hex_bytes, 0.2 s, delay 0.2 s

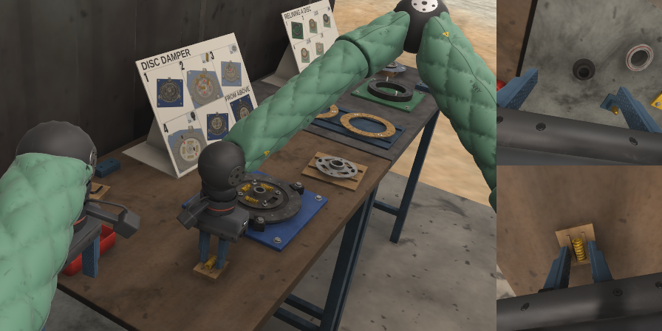R 13 676 835, 0 100 0, -90 0 43, 26. L -182 531 550, 0 100 0, -32 0 -95, 110. Camera 707, 6 48 87, 99 -12 0

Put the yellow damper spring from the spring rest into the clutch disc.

800800800800800800FFF800800800800800800000
